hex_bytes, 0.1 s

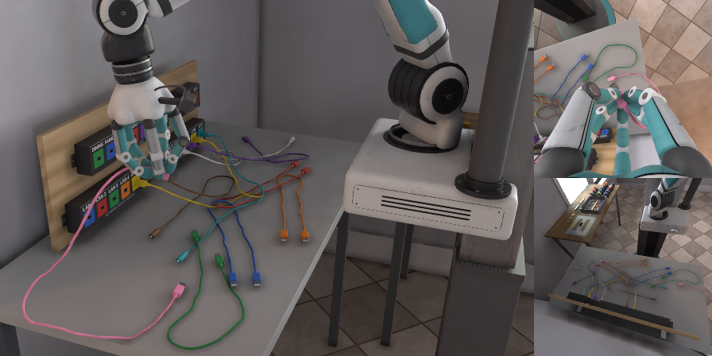R -169 394 895, 16 99 0, -99 16 -4, 16, tips 0 -19 145, 12 -4 146, 9 12 144, -9 12 144, -13 -5 146. Base. Camera 707, 1 41 91, 100 -3 0

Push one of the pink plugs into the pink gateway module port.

8017D074B806873A51DED800800800800800800800800800800800800800800800800800800
